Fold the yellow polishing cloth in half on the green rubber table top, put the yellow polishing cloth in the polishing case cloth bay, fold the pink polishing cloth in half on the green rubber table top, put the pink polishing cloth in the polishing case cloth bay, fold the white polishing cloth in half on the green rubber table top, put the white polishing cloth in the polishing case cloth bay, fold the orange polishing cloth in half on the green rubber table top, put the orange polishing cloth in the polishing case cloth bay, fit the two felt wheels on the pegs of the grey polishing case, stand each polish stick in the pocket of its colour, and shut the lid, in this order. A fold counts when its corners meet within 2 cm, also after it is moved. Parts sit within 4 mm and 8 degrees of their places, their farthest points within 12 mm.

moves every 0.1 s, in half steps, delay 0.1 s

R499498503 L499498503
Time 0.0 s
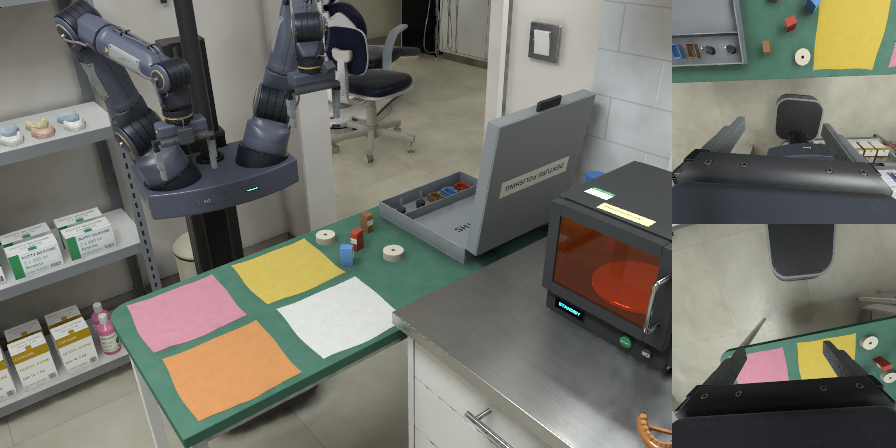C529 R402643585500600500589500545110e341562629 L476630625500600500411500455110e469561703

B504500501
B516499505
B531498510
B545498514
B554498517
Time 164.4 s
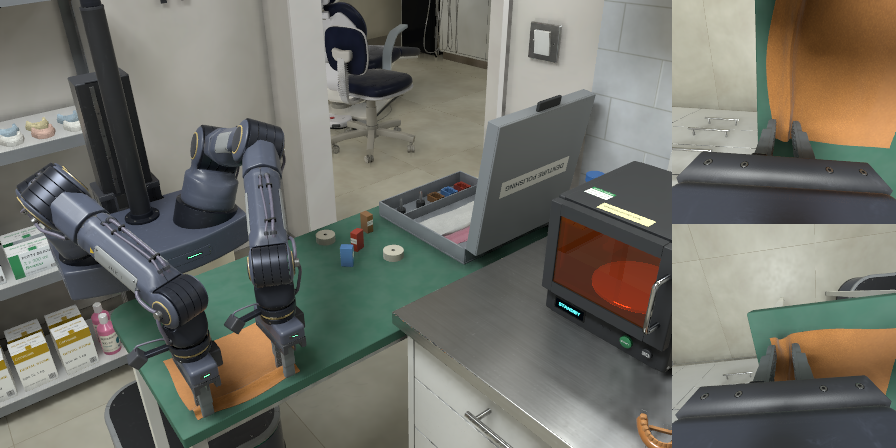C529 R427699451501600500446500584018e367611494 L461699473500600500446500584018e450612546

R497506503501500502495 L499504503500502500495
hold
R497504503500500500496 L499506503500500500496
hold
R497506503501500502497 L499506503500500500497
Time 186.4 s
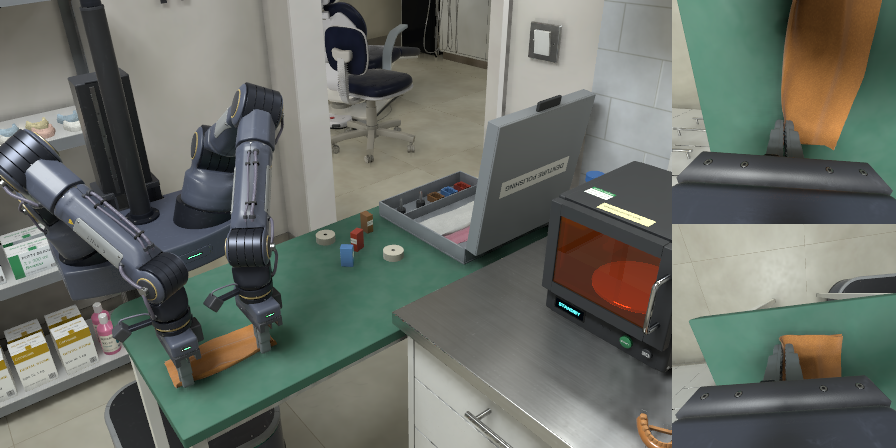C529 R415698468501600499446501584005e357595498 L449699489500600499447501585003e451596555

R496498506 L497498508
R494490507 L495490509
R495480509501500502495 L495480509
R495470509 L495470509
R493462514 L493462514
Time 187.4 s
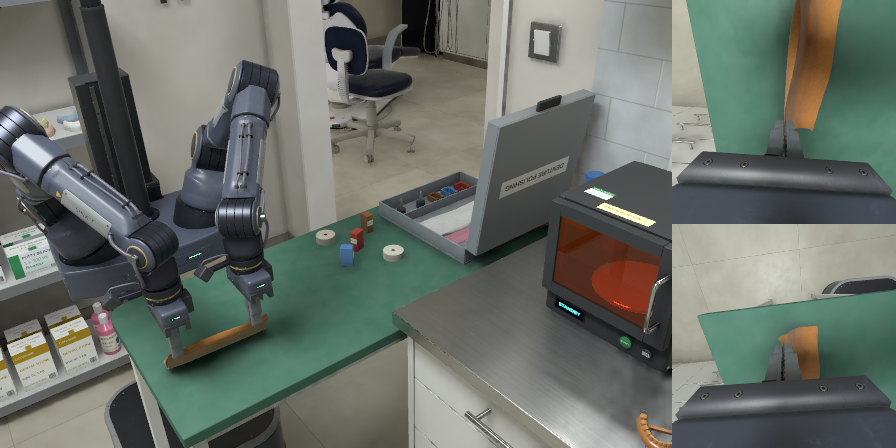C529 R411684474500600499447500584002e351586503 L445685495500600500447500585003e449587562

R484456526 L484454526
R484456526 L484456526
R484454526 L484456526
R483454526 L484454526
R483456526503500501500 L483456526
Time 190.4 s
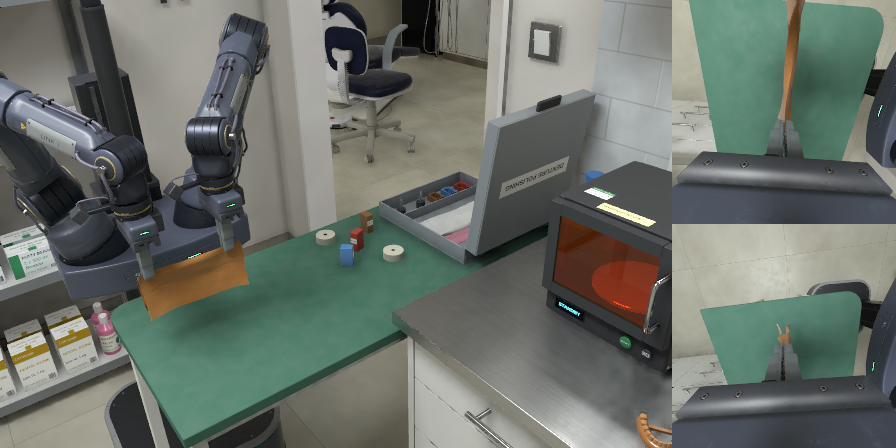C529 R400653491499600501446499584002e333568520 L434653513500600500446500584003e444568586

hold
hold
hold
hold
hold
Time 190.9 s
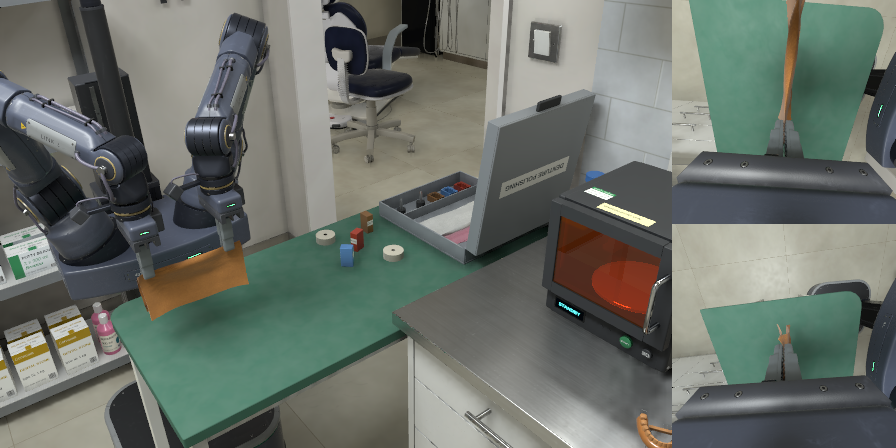C529 R400653491499600501446499584002e333568520 L434653513500600500446500584003e444568586

hold
hold
hold
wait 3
B500502500
B500509500
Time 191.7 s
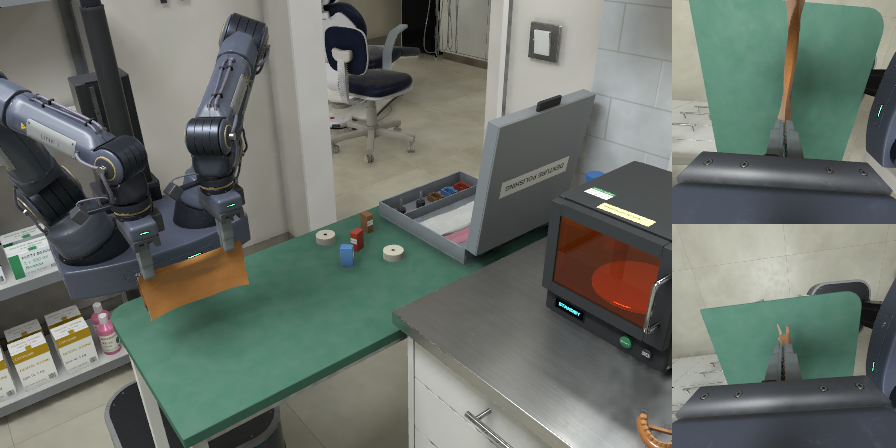C529 R400653491499600501446499584002e333568520 L434653513500600500446500584003e444568586

B500518500
B499527500
B499535500
B499543500
B499550501
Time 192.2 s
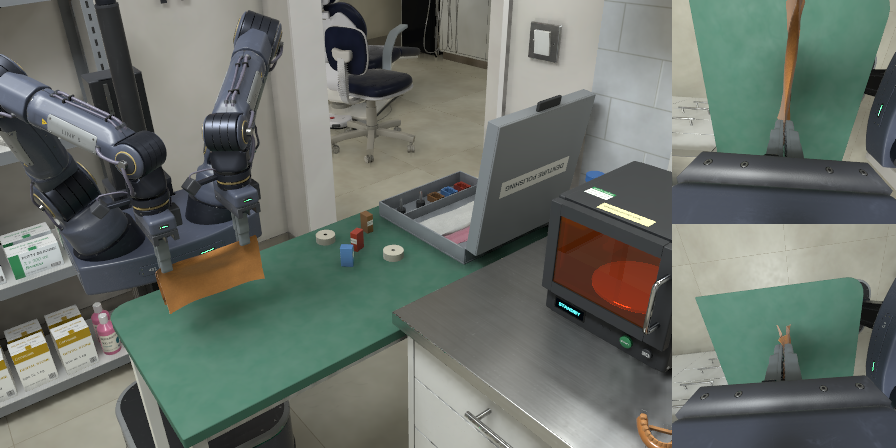C529 R411653498499600501446499584002e346568529 L445653520500600500446500584003e457568595

B498556501
B498562501
B499566500
B499569500
B498570501
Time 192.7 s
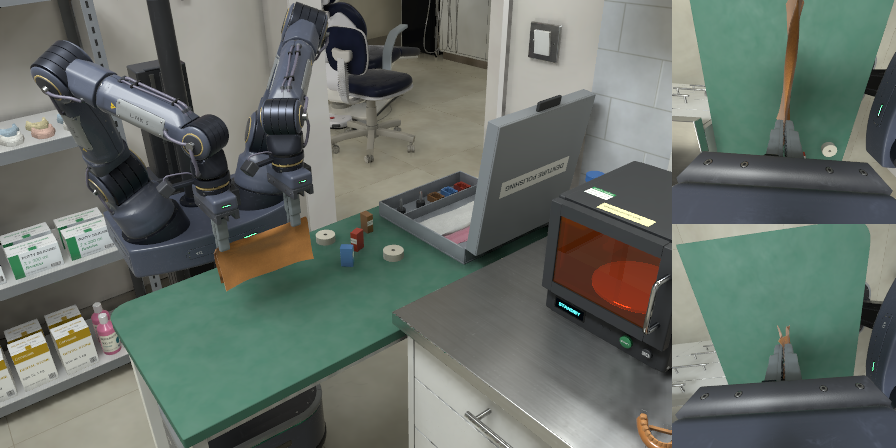C529 R438653516499600501446499584002e374568547 L472653538500600500446500584003e485568613

B498571501
B498571501
B499570500
B499567500
B499562501
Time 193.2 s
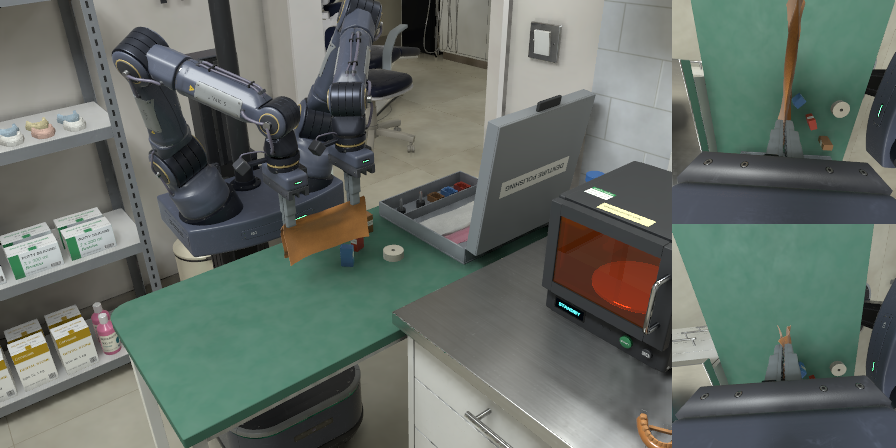C529 R470653537499600501446499584002e405568567 L504653559500600500446500584003e516568633

B498557501
B498550500
B499543500
B500535500
B500527501
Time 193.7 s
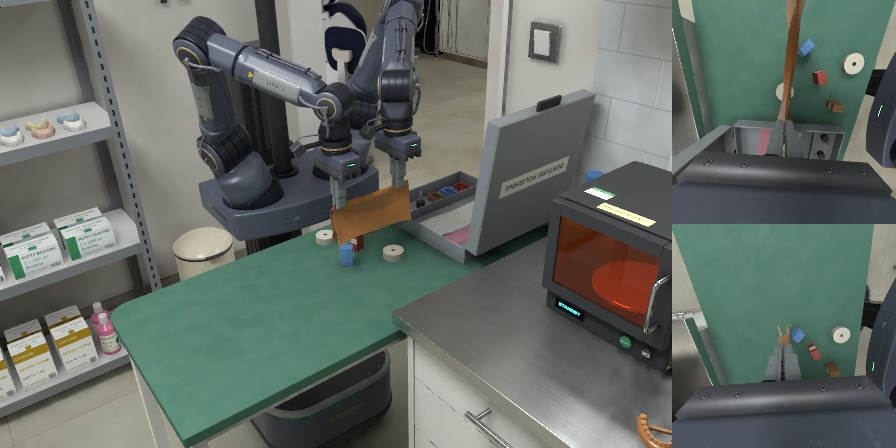C529 R493653552499600500446499584002e426568581 L527653574500600500446500584003e537568648

B499519500
B499509500
hold
hold
hold
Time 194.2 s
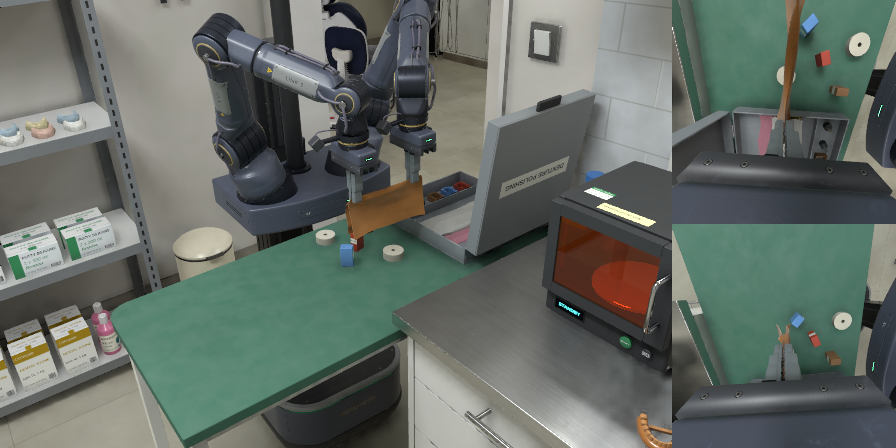C529 R498653556499600501446499584002e431568584 L532653578500600500445500584003e541568651

hold
hold
hold
hold
R506498510 L506498510
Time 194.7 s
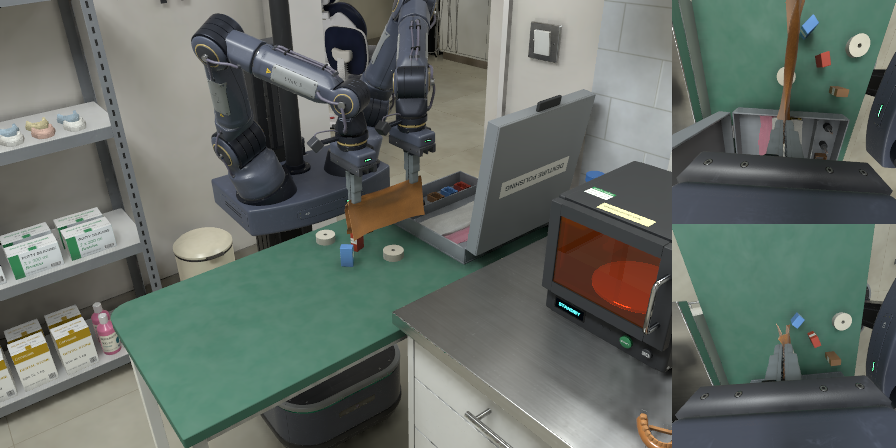C529 R498653556499600501446499584002e431568584 L532653578500600500445500584003e541568651

R516500519 L516500519
R528500532 L528500532
R538500541 L537500543
R547498552 L545500553
R554500560499498498500 L553500558
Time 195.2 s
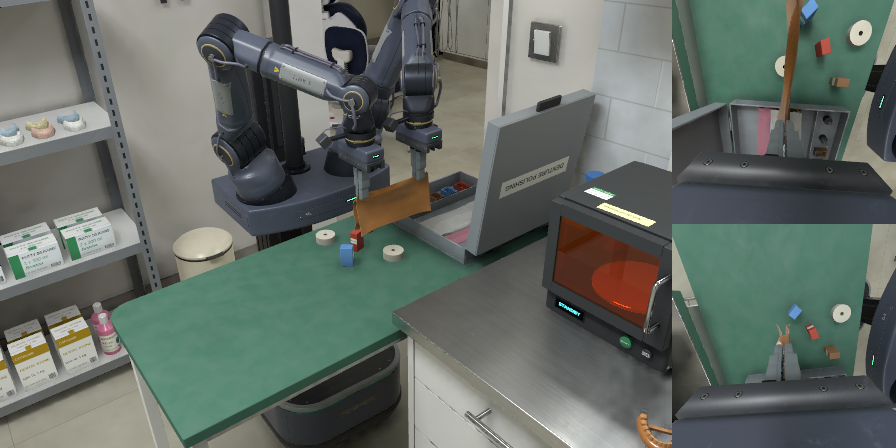C529 R505653563499600501446499584002e436568585 L539653585500600500445500584003e544566659

R558500563 L558500563500498500500
R558502563 L558500565
R558500563 L556500564
R557500561 L555500562
R554500560500498500500 L555498562
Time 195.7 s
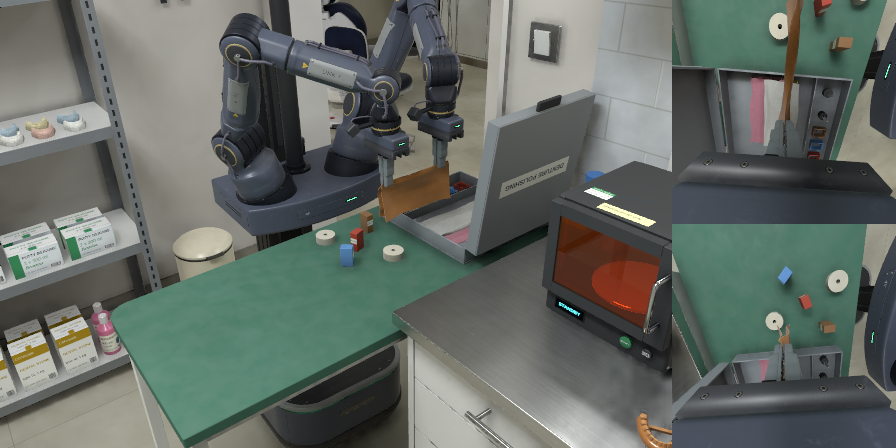C529 R521654579500600500445500584002e448570587 L554654601500600500445500583003e545564674

R555500562 L556500564
R555500562 L556500564
R555504562 L553502563
R553514558 L552510559502498499500
R546524551499498498500 L544524551
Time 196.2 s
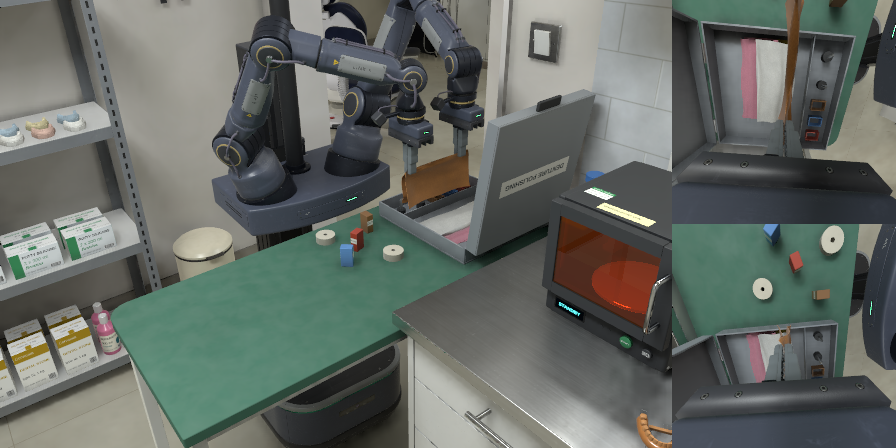C529 R536655595499600500444499583002e463573592 L569655618500600500445500583003e543563684

R527540530 L528540532
R510550513 L510550515499500498500
R499544503 L499544503
R498530501 L498528501
R498514501 L498514501
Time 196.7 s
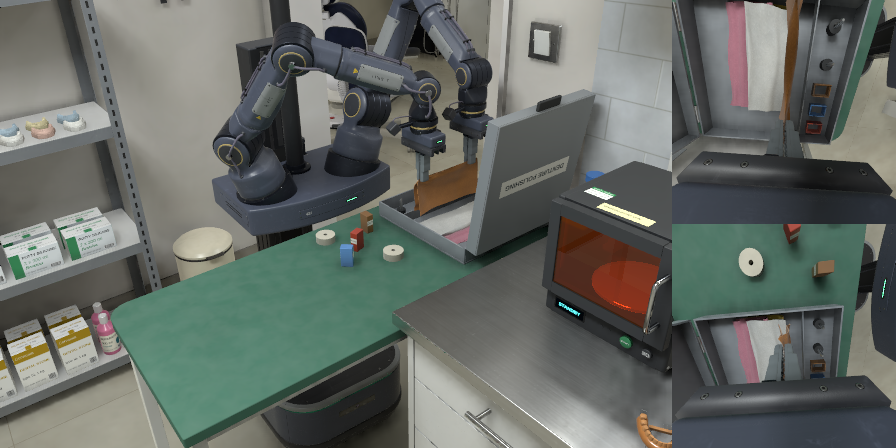C529 R542665601500600500444500583002e469577593 L575665624500600500444500583003e546564682

hold
hold
hold
hold
hold
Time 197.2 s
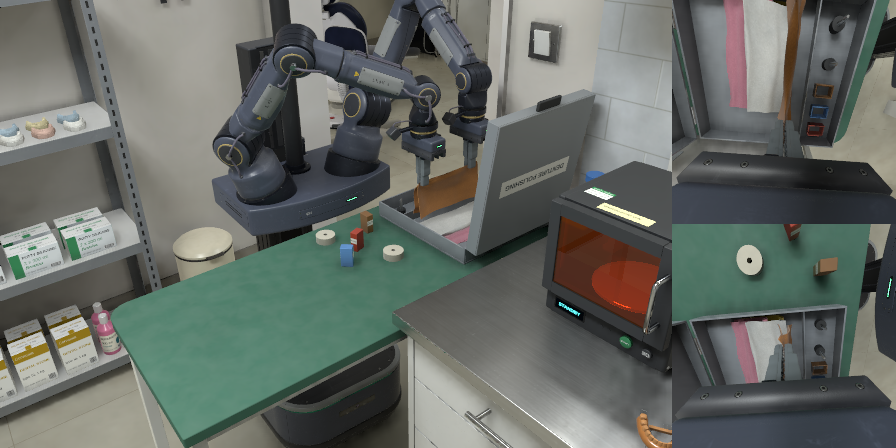C529 R542667601500600500444500583002e470577593 L575667624500600500444500583003e546564682

R496498500 L497498499
hold
hold
hold
R499502498 L497500499
R499506496 L499504498
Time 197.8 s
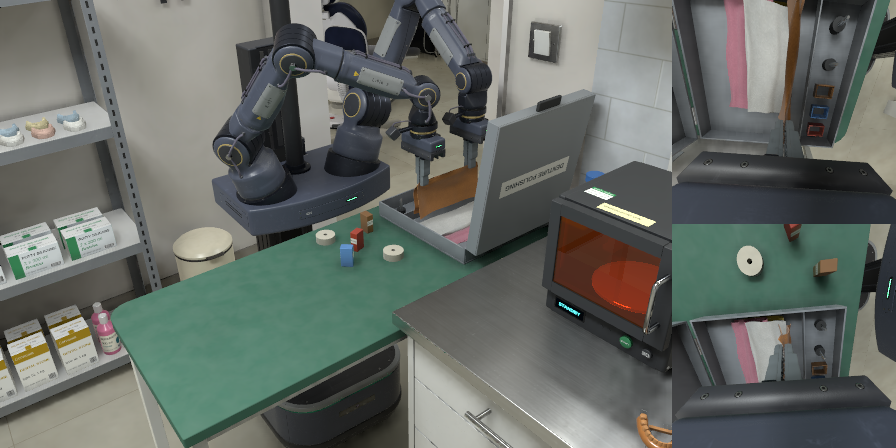C529 R541666601500600500444500583002e469577593 L575667623500600500444500583003e546564682

R500510496 L500510496
R501512493 L500514494
R504516490 L503516490
R507520484 L507518486
R510520481 L510520481
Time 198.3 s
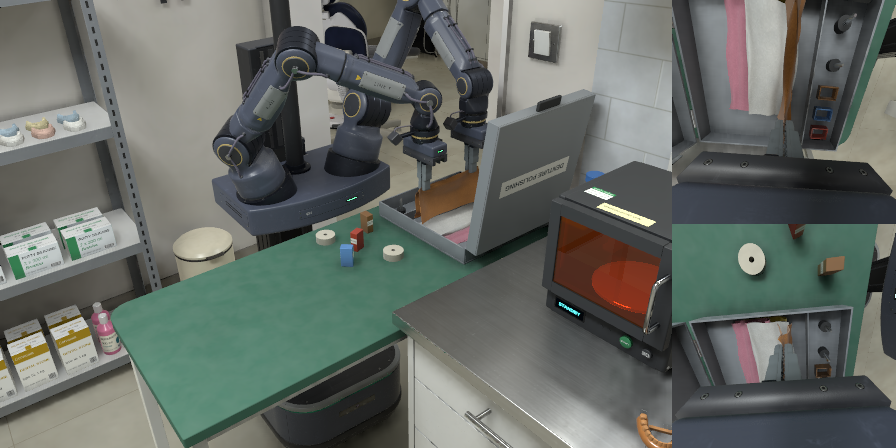C529 R543670599500600500444500583002e472580592 L576670621500600500444500583003e549565678

R513518480 L511520478
R513516480 L513516478
R513518478 L513516478
R513518478 L513518478
R513520478 L513520478
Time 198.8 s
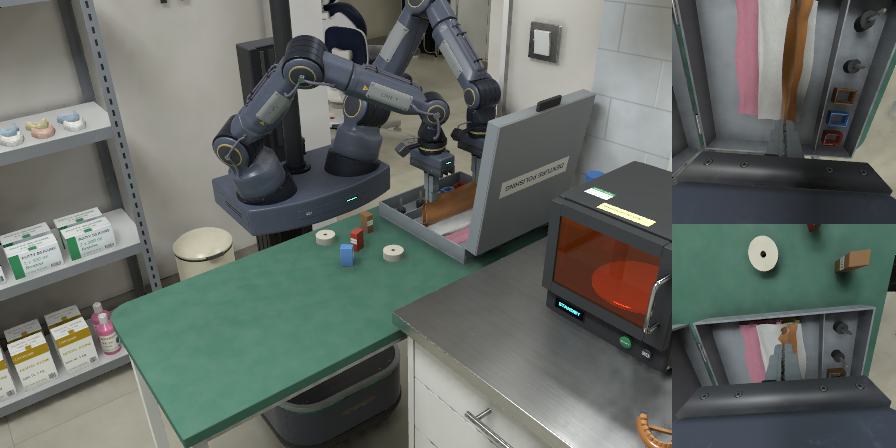C529 R546675594500600500444500583002e475583590 L580675616500600500444500583003e553568672

R513520480 L513518480
R512520480 L512518480
R512518480499500498500 L512520480
R511518478 L512520480
R513520478 L512520480
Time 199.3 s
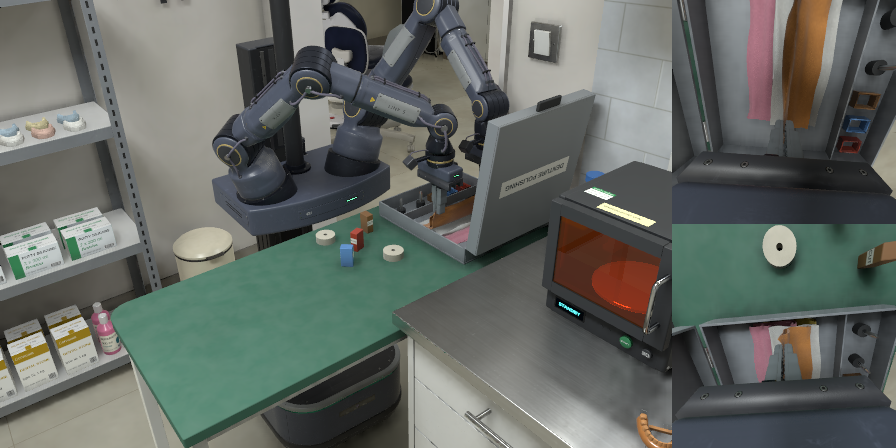C529 R551681587500600500444500583002e480590587 L584681610500600500444500583003e558573664

R512522480 L511520478
R512522480 L511520478
R512520480 L512518480
R510518481 L510518483
R509518484 L510518483
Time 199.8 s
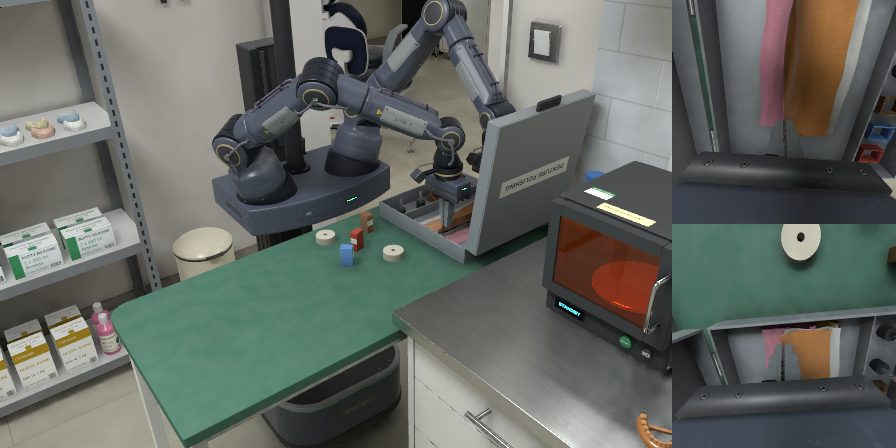C529 R555687582500600500444500583002e483596585 L588687604500600500444500583003e562578657

R507516486 L507516486
R506514489 L504512490
R503508492 L503508492
R500504496 L502504495
R499502498
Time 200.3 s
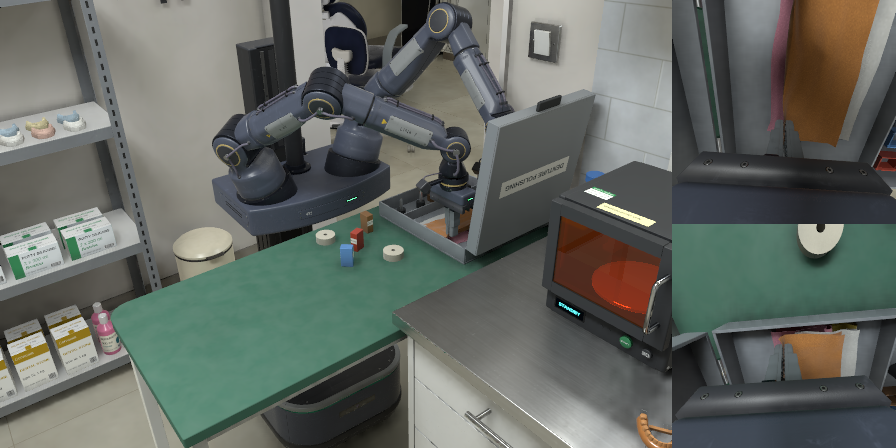C529 R557691578500600500444500583002e485600584 L590691601500600500444500583003e564581654

hold
hold
hold
R499498498500500500510 L499500496498498501508
R500498496503500501518 L500500496498498501518
R500498496 L502500495
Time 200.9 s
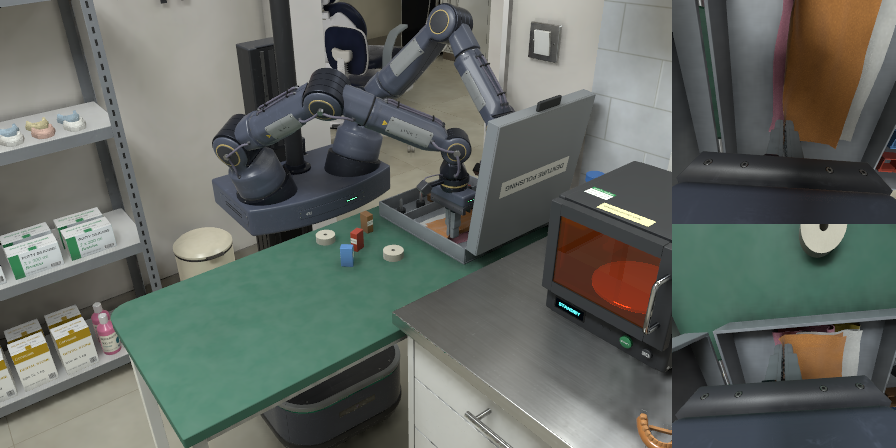C529 R557692578500600500444500583002e486601584 L590692600500600499443500582003e564581654

R502498495500500500522 L501498493500500500522
R500496496 L500496494
R501492497 L500492496
R497482499 L498482501
R497476503 L497474503
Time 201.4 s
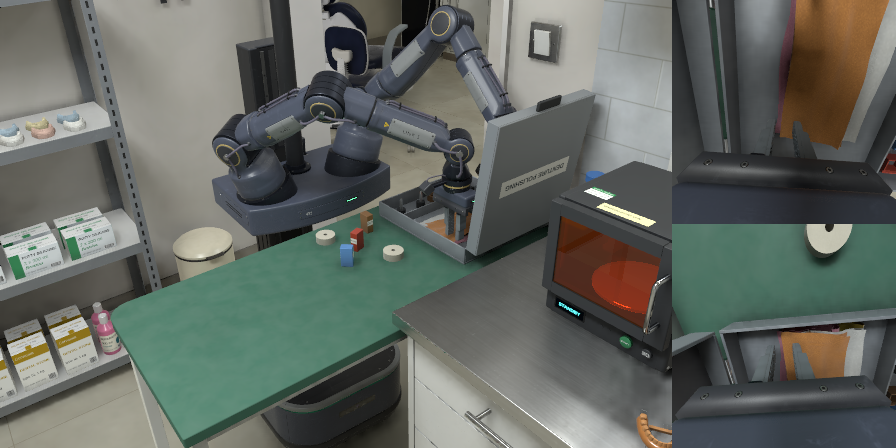C529 R558691576500600501444499583024e486601584 L591691599499600499443500582025e564581654

R495482504 L495480504
R496492501500500500503
hold
R498498501
hold
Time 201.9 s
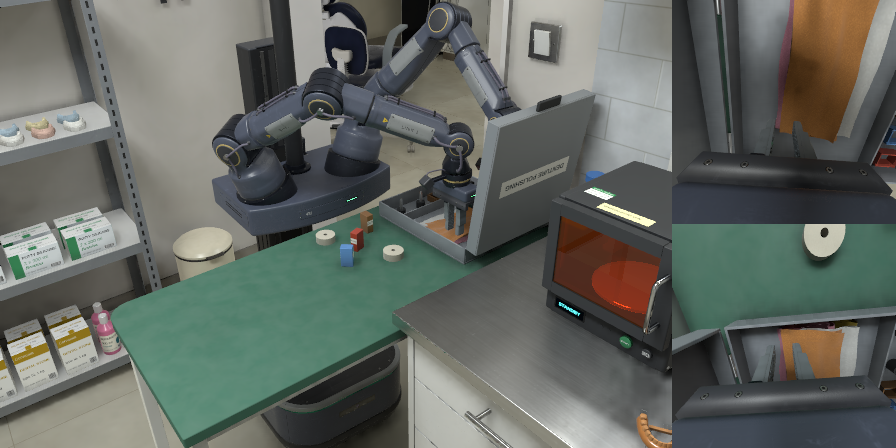C529 R558688577500600501444499583027e485600584 L591688599499600499443500582025e563580655

hold
hold
R496490501 L496492501
R493480505 L495486504
R493466509 L493476505
R489456511 L492468507
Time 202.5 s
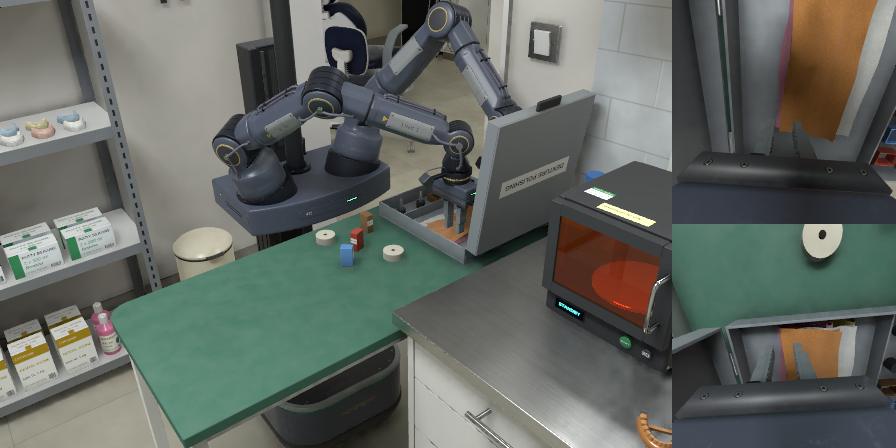C529 R557686577500600501444499583027e485598584 L591687600500600499443500582025e563579656

R483444511 L491458510
R471438509 L487452510
R447444497 L477446507
R421458484 L463446500
R405476473 L447462487
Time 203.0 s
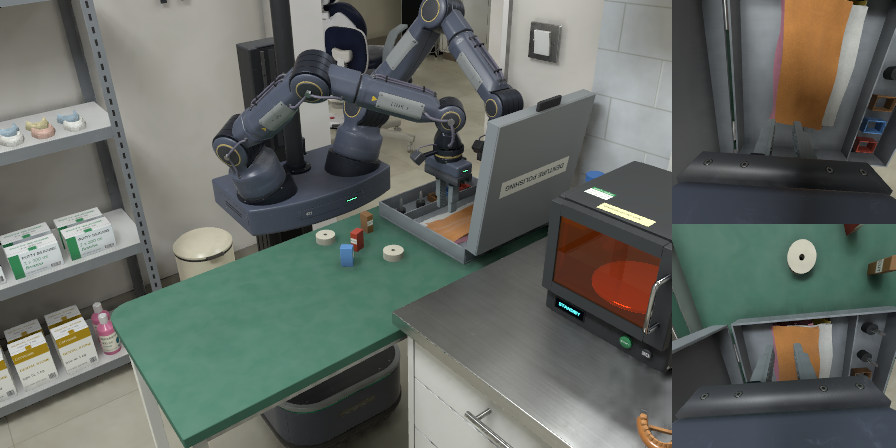C529 R549671578500600500444500583027e473585584 L587674602500600499443500582025e557573662

R401486468 L437478478502500499540
R400492467500502500500 L434490470500500500540
R400492467 L432496469500498500540
R399492467 L432500469500490500540
R399492467 L432500469500480500539
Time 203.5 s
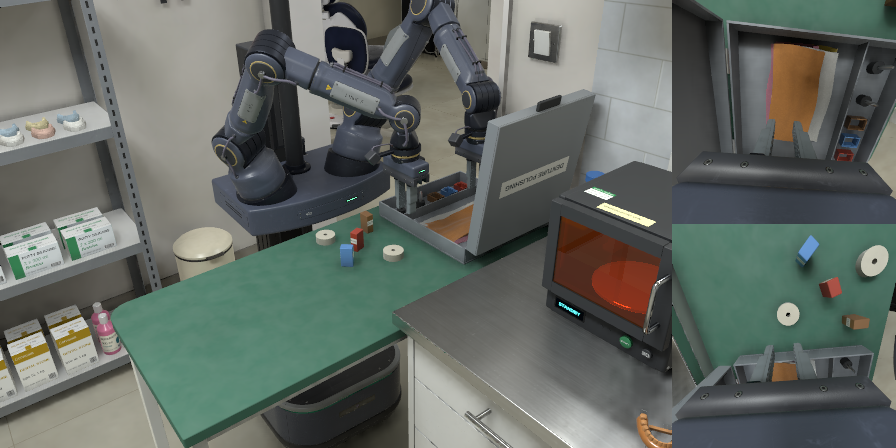C529 R523668570500600500445500583027e450574581 L570670595500600500442500581038e552570659

R400492467 L434498468500474500500
R400492467 L434498468500474500500
R401492468 L434500468500474500500
R401492468 L434498468500472500500
R399490467500502500500 L432498469500472500500
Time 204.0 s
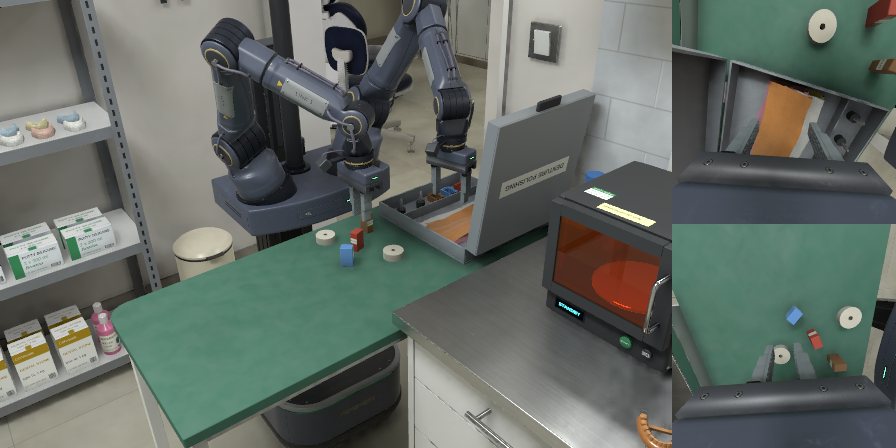C529 R496666561500600500445500583027e430568583 L553670586500600500425500566070e546570651

R399490467 L432498469498472501500
R400492467 L434500468498472501500
R400492467 L434500468500472500500
R401492468 L434500470500472500500
R401492468 L434498470500472500500
